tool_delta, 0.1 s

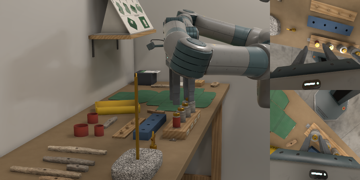R 217 395 1843, 0 100 0, 29 0 -96, 35. L 136 348 1595, 0 100 0, -6 0 100, 67. Base. Camera 1290, 0 19 98, 100 2 0

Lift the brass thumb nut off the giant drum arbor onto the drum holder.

R500500500500499577500 L500500500 B500500500
